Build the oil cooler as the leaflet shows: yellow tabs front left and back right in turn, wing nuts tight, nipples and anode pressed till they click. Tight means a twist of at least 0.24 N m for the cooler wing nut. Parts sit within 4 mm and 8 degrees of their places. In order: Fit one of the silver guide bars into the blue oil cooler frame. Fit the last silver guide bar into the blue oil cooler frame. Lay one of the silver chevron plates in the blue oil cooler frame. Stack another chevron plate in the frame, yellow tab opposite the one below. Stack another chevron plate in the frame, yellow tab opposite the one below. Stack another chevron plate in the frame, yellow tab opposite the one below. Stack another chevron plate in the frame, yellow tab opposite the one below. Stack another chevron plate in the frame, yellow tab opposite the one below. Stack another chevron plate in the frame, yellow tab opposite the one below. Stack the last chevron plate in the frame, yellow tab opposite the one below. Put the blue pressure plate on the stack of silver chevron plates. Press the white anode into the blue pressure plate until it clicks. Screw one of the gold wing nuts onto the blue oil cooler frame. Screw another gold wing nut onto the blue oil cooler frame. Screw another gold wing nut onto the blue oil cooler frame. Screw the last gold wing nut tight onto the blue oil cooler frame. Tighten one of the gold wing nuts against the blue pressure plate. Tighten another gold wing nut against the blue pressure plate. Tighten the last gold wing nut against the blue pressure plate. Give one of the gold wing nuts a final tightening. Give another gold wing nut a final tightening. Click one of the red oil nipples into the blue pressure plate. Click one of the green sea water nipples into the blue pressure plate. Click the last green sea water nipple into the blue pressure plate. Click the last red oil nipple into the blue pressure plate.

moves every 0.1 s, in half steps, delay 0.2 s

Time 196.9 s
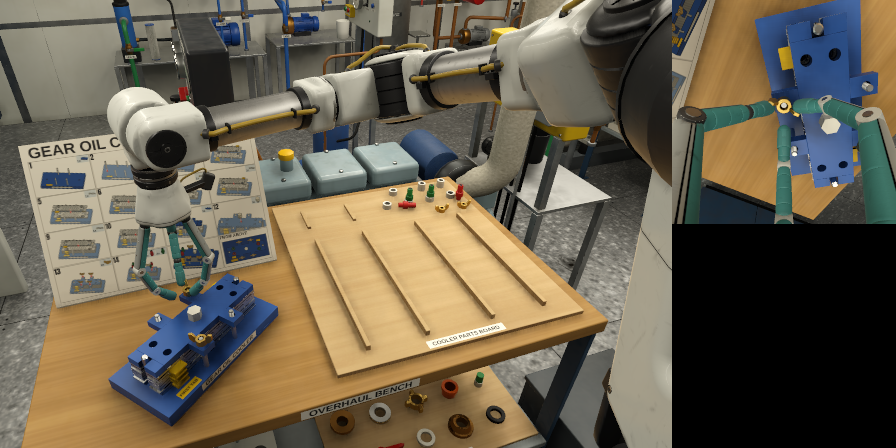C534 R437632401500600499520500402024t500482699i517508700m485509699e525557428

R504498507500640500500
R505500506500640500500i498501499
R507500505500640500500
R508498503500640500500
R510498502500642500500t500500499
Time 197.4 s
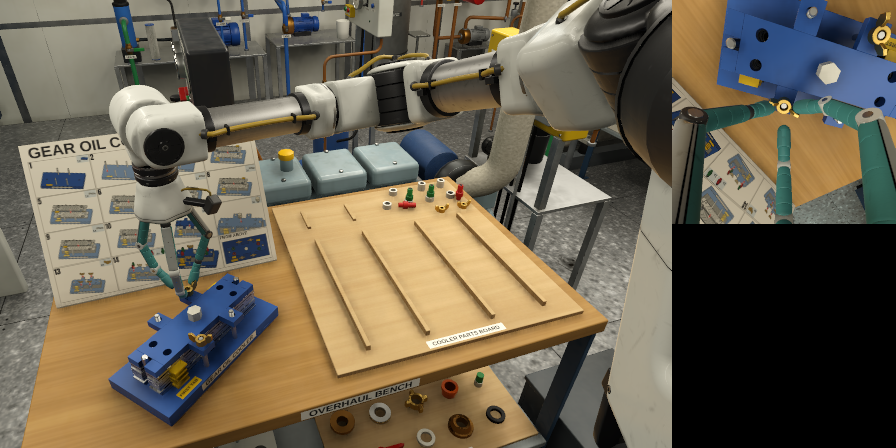C534 R436632404500600500423500436023t500482700i516509700m485509699e526560427

R510498502500642500500e510516496
R511498498500640500500i500500501
R511496498500640500500
R510496494500640500500
R510498494502640499500i500499500
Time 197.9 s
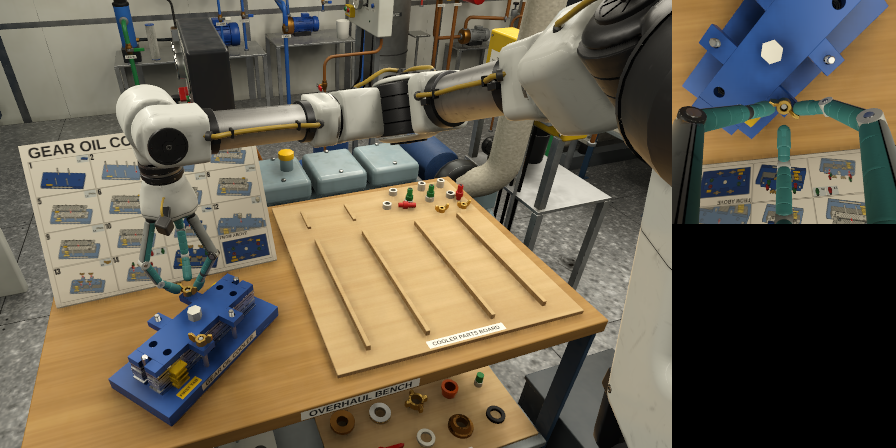C534 R438633405500600500408500539023t500482699i516510699m485509699e528564426

R508498491502640499500t500500501
R508498491502640499500
R505496488501640502500e503530482
R504498489501640502500e501530480
R502498487500642500500t500499500
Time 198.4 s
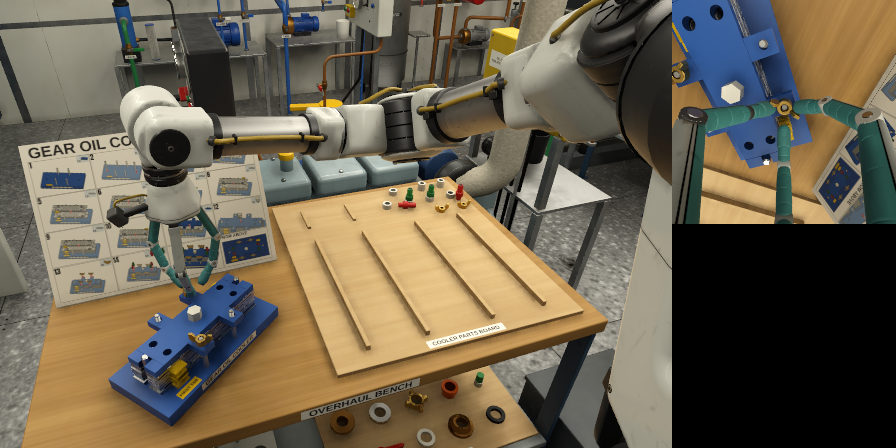C534 R440633404501600500491500600023t500483700i516509700m485509699e529571422

R501498489502634499500
R501498492502592499500
R500498494502546499500
Rt500498500i498500499
hold
